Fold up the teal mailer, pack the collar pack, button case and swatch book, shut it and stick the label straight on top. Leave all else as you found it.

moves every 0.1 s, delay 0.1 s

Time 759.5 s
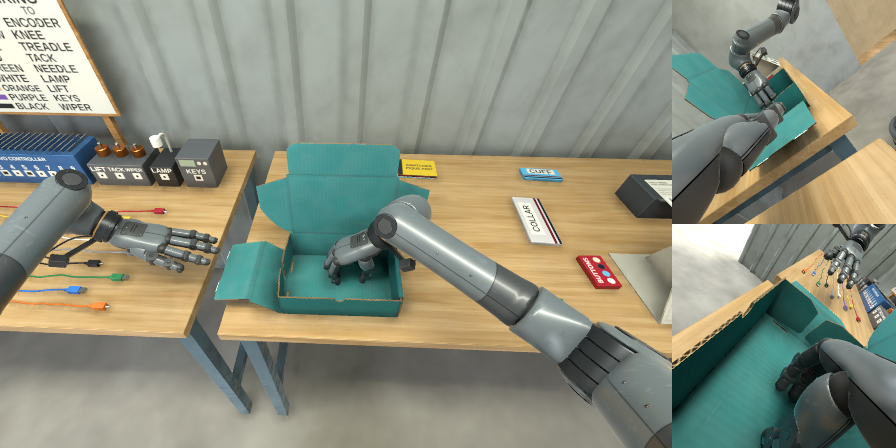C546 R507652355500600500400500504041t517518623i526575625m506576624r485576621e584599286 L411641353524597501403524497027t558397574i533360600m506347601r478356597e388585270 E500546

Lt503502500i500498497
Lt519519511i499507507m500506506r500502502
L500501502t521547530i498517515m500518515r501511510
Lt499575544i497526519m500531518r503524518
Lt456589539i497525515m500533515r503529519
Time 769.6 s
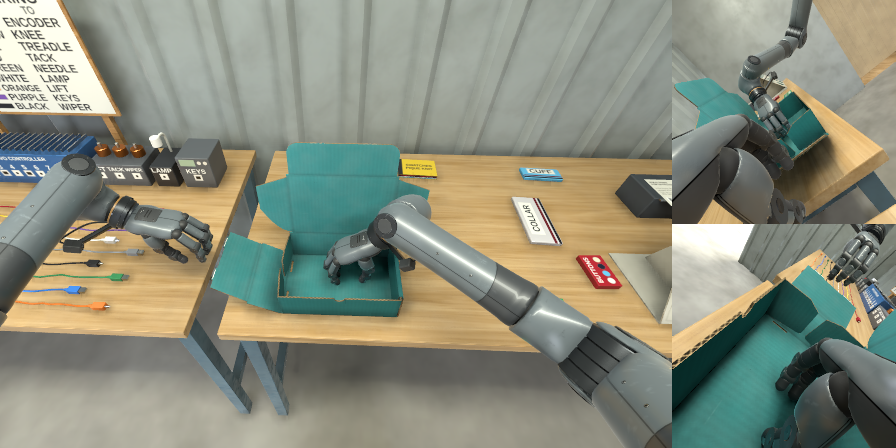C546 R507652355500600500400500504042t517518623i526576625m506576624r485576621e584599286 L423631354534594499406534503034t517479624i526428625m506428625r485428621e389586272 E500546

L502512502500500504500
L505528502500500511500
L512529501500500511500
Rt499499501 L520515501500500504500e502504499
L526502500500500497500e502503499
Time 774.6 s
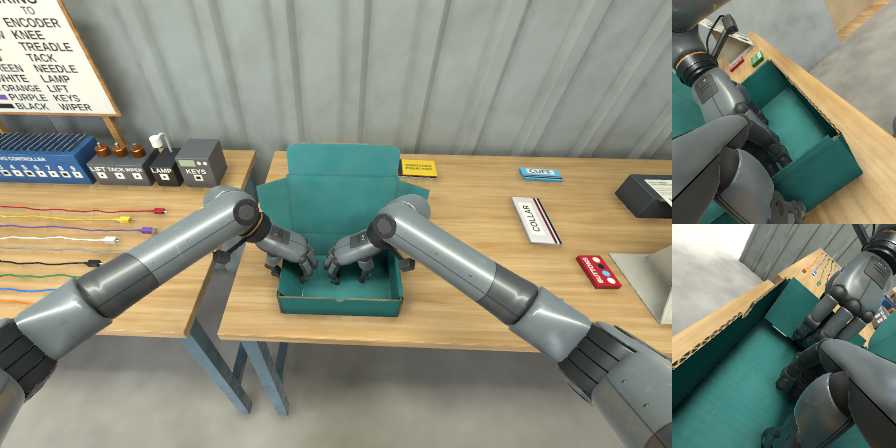C546 R507652355501600501400501504042t517518624i526576625m506576624r485576621e584599286 L475646352500600501400500503034t517479623i526429624m506429624r486432621e402592283 E500546

Lt502487501i499506501m500506501
L500502502t501490502i499512497m500512496
Ri500502501 Lt501489501i499512496m500512495
Ri500501501 Lt502483499i499508497m500508496
Lt504475495i500504499m500504499
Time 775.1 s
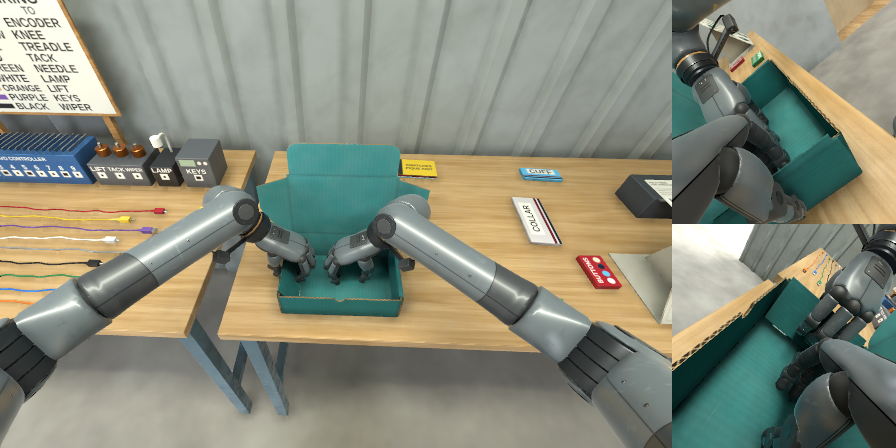C546 R507652355501600501400501504042t517518624i526576625m506576624r485576621e584599287 L475646352499600501400499503023t517478626i525438622m506438622r486433621e402592283 E500546

Rt500500499i500502500 Lt504475495
Lt504475495m500503499
hold
Rt500502500
hold
Rt500503500
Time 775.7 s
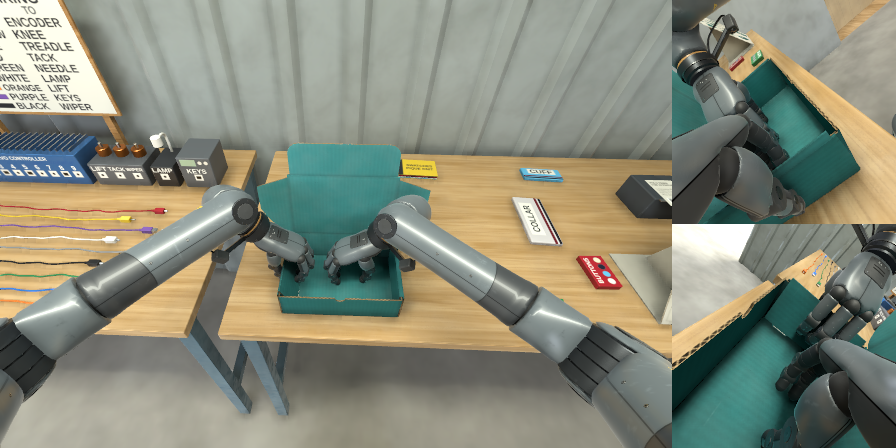C546 R507652355500600501400500504043t517517623i526575624m506576624r485576621e585599286 L474646352499600501400499503020t518473626i525437623m506437623r486433621e402591283 E500546

R503510499
Ri500503501 L505502501t500487497i500499500m500499501
Lt501474493i500501500m500500501r501506500
R502510499 L504502501t503462487i499508498m500503499
Rt500503501 Lt505454481i499514496m500507498
Lt505457482m500508497r500505498
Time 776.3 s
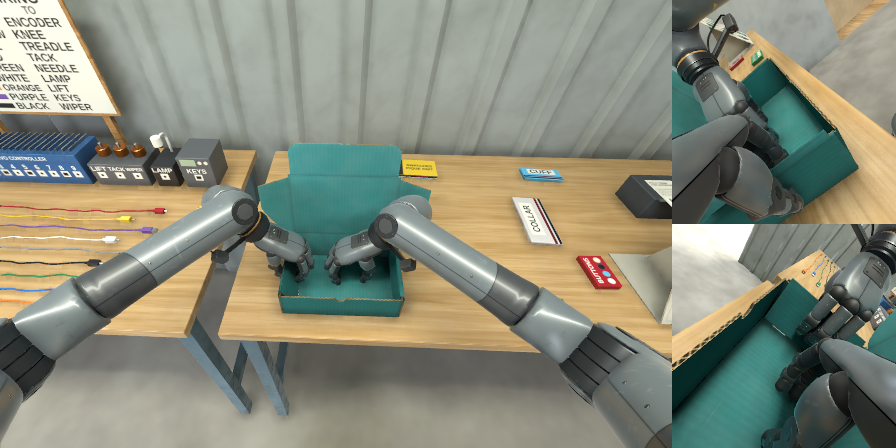C546 R507652355500600501400500504042t516516623i526574625m506576625r485576621e585599286 L474646352499600501400499503017t516470626i525437624m506436624r486437621e402591283 E500546

R501510499 Lt505461483i499514495r500506498
Rt501506500i500505501 Lm500509497
Li499514495
Rt501507499i501506500 Lt506463484
hold
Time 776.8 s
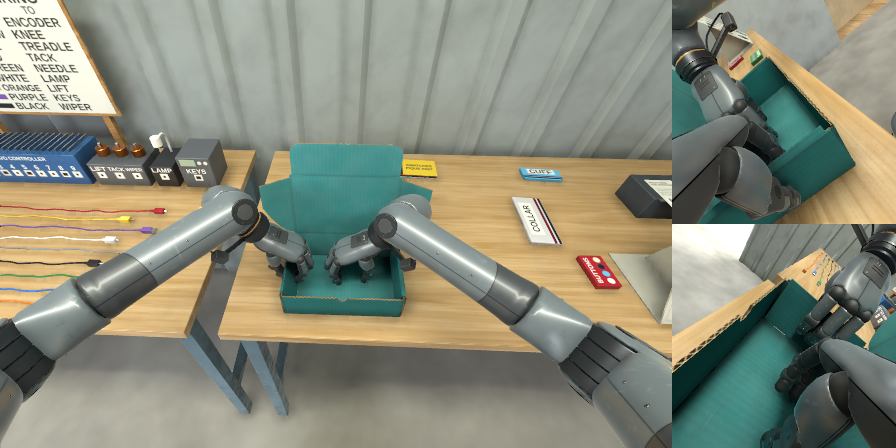C546 R507652355500600501400500504043t516515624i526574625m506576625r485576621e585599286 L474646352499600500400499503013t516467625i525438624m506437624r486437621e402591283 E500546

R501500498t501508499i501506500 L504502501
R501483497 L501505501
R502467497t501501500 L498505501
R502460496t500497500i500497500 L498504500t505471486i499516494m500509495r500505498
R502461495t500496500i500496500
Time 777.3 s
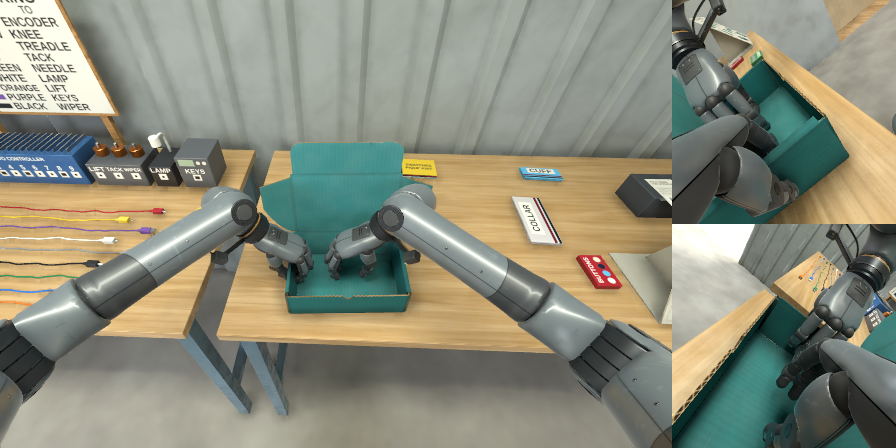C546 R507643353500600500400500504040t517522623i527580625m506576625r485576621e587598286 L474647352499600501400499503007t517459624i525436624m506437624r486438621e401592282 E500546

R502462495 L498504500
R503469494500504501500
R504480492501511502500
R505489491501516502500
R505493490501517503500t500499500 L500503500t505474488
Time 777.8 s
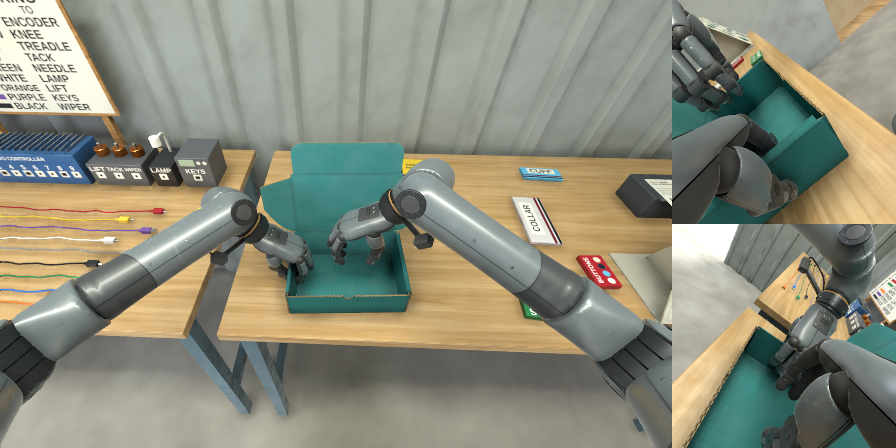C546 R509626349498600502401498515041t517518623i526576625m506576625r485576621e593594284 L474647352500600500400500503006t517459623i525436624m506436624r486437621e401592282 E500546

R505494490501518503500
R505494490502518503500
R506494489502518503500
R505494489501518503500
R505494489502518503500
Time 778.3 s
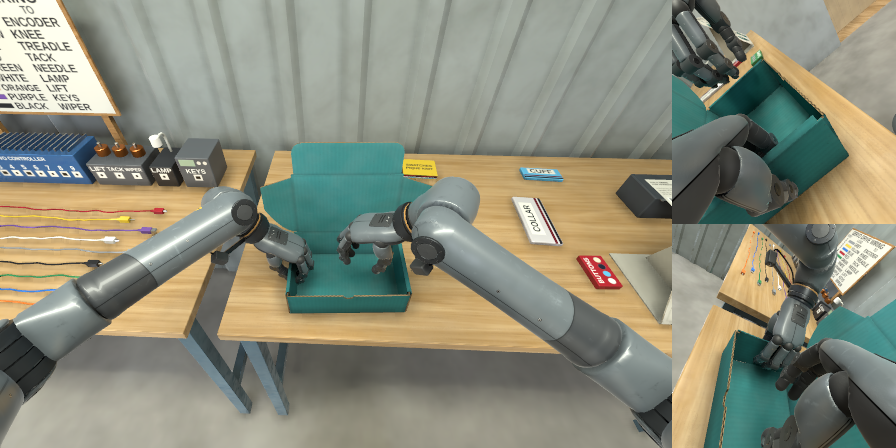C546 R512623343494600506412492548042t517518623i526576625m506576625r485576621e599599273 L474647352500600500400500503006t517459623i525436624m506436624r486437621e402592282 E500546

R505495489502517503500
R505495489502517503500
R505494489501518503500
R504494489501518503500 Lt505475489i499517493m500510495
R504494489502518503500
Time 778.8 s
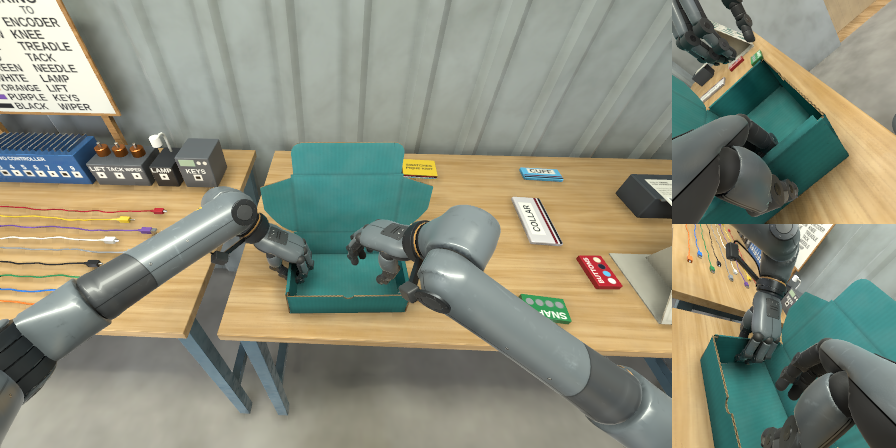C546 R515619337491599511434485574042t517518623i526576625m506576625r485576621e600604261 L474647352500600500400500503006t518459623i525436624m506436624r486437621e402592282 E500546

R503496492502513502500
R502498497
L499503500
hold
R500501500
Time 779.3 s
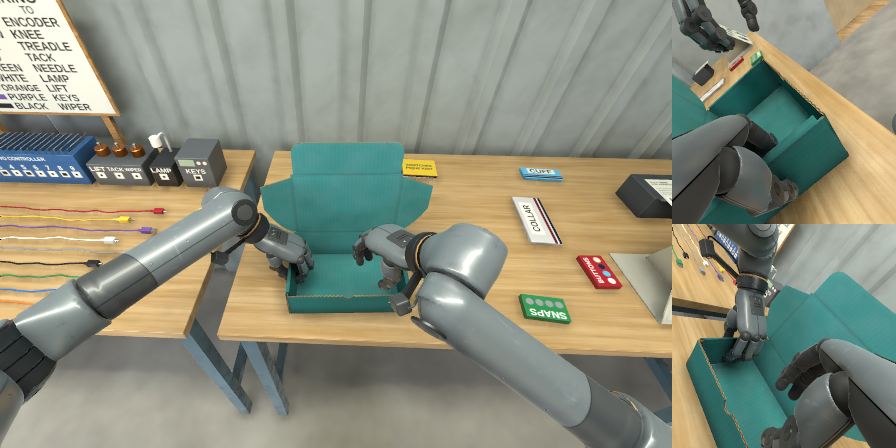C546 R516617335490598515446482582042t517518623i526576625m506576625r485576621e599608255 L474647352500600500400500503006t518459623i525436624m506437623r486438621e402592282 E500546

hold
hold
R500501499
R501501499 Lt505476489m500510495
hold
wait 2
